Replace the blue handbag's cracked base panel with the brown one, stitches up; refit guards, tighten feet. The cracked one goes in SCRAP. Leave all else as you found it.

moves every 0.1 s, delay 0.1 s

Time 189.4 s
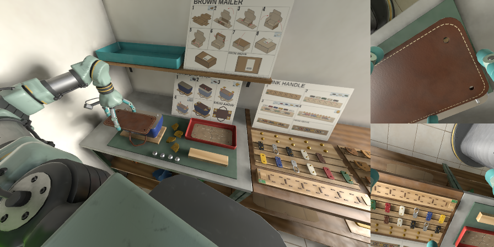C547 R611573252500600500414500551142t500418647i571541647m429541647e635539190 L416608365500600499404500528131t500571649i566463648m436464647e374555309

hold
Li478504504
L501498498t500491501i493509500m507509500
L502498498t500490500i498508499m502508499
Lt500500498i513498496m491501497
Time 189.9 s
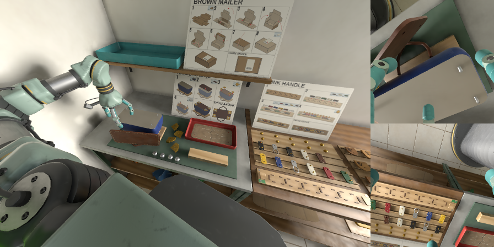C547 R611573252500600500414500551142t500418647i571541647m429541647e635539190 L416608365500600499404500528103t500568649i546467651m456469650e374555309

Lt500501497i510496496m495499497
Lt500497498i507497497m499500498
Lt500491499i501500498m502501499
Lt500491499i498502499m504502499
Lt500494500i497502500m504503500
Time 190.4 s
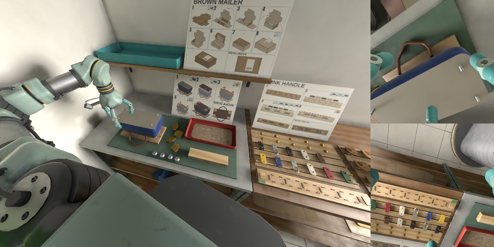C547 R611573252500600500414500551142t500418647i571541647m429541647e635539190 L416608365500600499404500528103t500560647i555468647m453473647e374555309

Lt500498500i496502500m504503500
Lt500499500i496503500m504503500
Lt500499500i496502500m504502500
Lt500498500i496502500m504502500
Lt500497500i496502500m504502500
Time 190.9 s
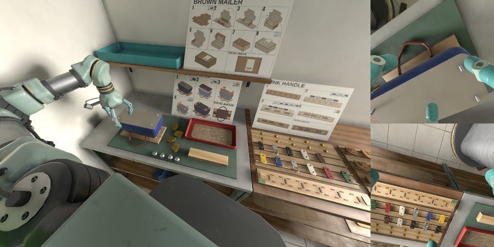C547 R611573252500600500414500551142t500418647i571541647m429541647e635539190 L416608365500600499404500528090t500555647i550471647m458476646e374555309

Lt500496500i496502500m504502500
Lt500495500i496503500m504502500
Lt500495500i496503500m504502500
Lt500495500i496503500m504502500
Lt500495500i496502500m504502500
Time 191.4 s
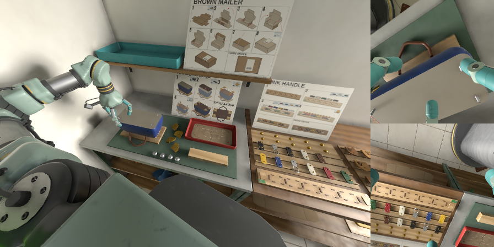C547 R611573252500600500414500551142t500418647i571541647m429541647e635539190 L416608365500600499404500528078t500549647i544475647m464479647e374555309

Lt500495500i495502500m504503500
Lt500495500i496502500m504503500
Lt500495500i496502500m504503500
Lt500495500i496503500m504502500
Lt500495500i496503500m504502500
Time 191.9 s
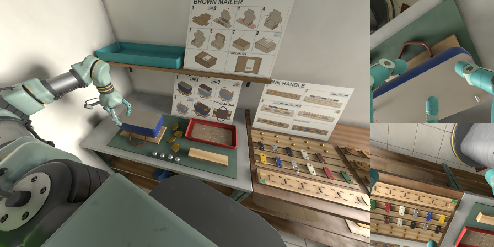C547 R611573252500600500414500551142t500418647i571541647m429541647e635539190 L416608365500600499404500528063t500540647i538478647m470483647e374555309

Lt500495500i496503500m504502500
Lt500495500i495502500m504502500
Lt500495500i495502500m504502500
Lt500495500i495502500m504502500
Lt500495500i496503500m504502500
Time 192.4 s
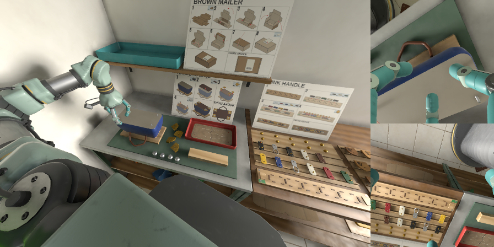C547 R611573252500600500414500551142t500418647i571541647m429541647e635539190 L416608365500600499404500528050t500533647i532481647m475486647e374555309

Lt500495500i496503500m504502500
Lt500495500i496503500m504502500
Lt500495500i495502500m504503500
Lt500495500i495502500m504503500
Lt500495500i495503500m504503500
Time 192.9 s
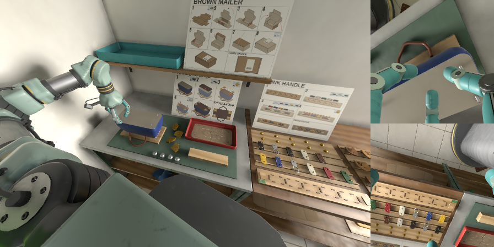C547 R611573252500600500414500551142t500418647i571541647m429541647e635539190 L416608365500600499404500528035t500525647i526485647m481489647e374555309

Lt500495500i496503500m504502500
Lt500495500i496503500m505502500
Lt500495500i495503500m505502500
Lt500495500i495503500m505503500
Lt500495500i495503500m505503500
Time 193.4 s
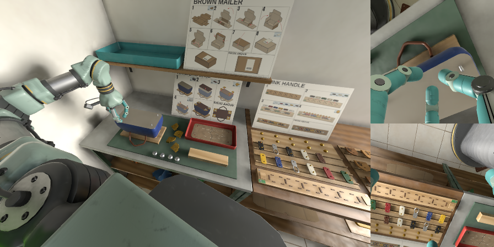C547 R611573252500600500414500551142t500418647i571541647m429541647e635539190 L416608365500600499404500528020t500517647i519489647m487492647e374555309

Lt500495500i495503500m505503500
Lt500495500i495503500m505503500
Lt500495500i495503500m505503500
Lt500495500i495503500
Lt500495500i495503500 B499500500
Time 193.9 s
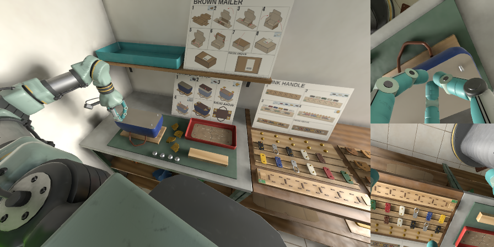C547 R611573252500600500414500551142t500418647i571541647m429541647e635539190 L416608365500600499404500528004t500510647i512493647m494496647e374555309

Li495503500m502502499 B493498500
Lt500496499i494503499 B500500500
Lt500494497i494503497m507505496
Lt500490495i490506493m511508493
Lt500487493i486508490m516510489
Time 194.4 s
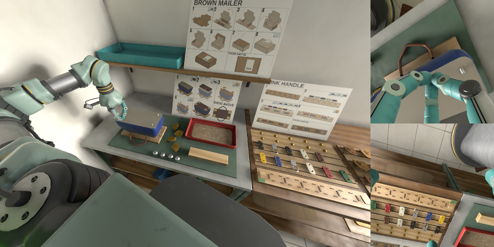C546 R611573252500600501414500551142t500418647i571541647m429541647e635539192 L416607365500600500404500528000t500507648i507496648m494496648e375555311

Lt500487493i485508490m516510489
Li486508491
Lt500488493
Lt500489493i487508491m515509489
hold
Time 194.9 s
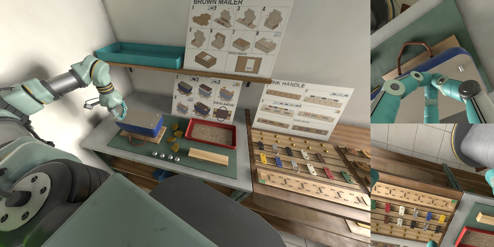C547 R611573251500600500414500551142t500418647i571541647m429541647e635539190 L416608365500600499404500528000t500506647i507496647m495496648e374555309

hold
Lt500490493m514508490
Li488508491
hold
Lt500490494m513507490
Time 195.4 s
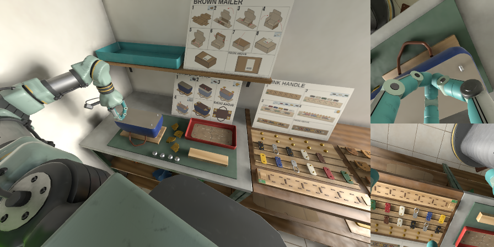C547 R611573252500600500414500551142t500418647i571541647m429541647e635539190 L416608365500600499404500528000t500506646i507497646m495496647e374555309

Li489507492m513507491
Lt500495496i494505495m508504494 B498500500
Lt500499498i499502498m503501498 B491498500
Lt500499499 B479494500
Li498502499m503500499 B466490500
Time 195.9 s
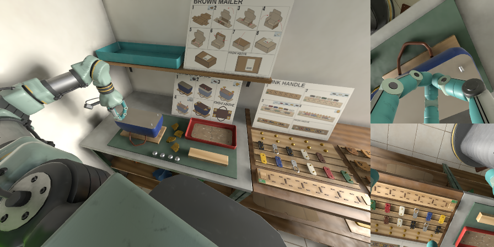C547 R611573251500600500414500551142t500418647i571541647m429541647e634539189 L416608365500600499404500528000t500507645i508497645m495496646e374555308

Lt500503501i504498501m497497501 B453487500
Lt500501500i501500501m499498501 B444485500
Li500500501m500499501 B437483500
Lm501501500 B435482500
R501500502 Li497501500m502502500 B435482500
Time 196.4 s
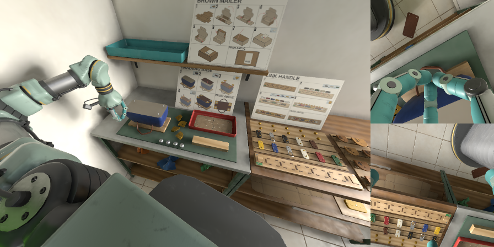C547 R611573251500600500414500551142t500418647i571541647m429541647e634539187 L416608364500600500404500528003t500509646i510496647m494494647e373555305

Lt500499501i496501500 B439483500
Lt500503501i496501500m502502500 B445485501
Lt500499499i495502497m505503497 B454487501
Lt500494496i490505493m511507493 B466491500
Lt500489494i486507490m515509489 B480495500
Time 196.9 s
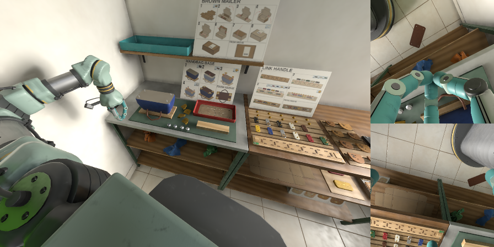C546 R611573252500600500414500551142t500418647i571541647m429541647e635539192 L417608366500600500404500528001t500510646i508497647m494495648e375555311

Lt500495498i492503496m508505495
Lt500499500i496500499m504502498
Lt500503501i500498500m499499500
Lt500498501i498500500
hold
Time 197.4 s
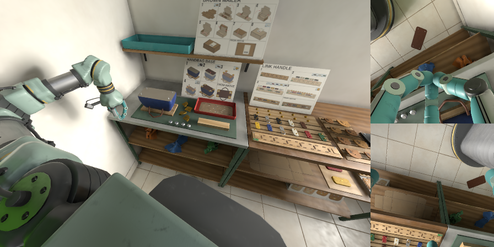C547 R611573252500600500414500551142t500418647i571541647m429541647e635539190 L416609365500600499404500528001t500510646i508498647m494496647e374555308

Lm501501500
Lt500499499i498501499m502501499
Lt500497498i495503497m505503497
hold
Li495503497m505503497
